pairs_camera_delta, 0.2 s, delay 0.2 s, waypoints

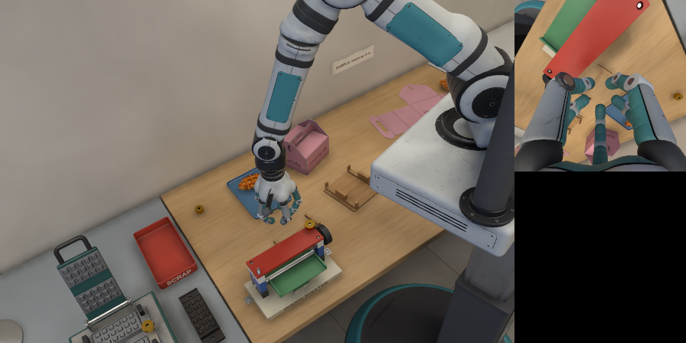R 58 113 1176, 13 72 68, -40 -59 70, 37, tips 0 -27 147, 25 -8 147, 16 21 146, -16 22 147, -25 -8 147. Base. Camera 1846, -13 -72 -69

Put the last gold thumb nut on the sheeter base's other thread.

position x=-1 y=+0 z=+1 rotation rx=+0.1 ry=+0.3 rz=-0.3 index index_x=+0 index_y=-1 index_z=+0 middle middle_x=+0 middle_y=+0 middle_z=+0 ring ring_x=+0 ring_y=+0 ring_z=+0 little little_x=+0 little_y=+0 little_z=+0 | base forward=+65 left=+56 turn_left=-0.1
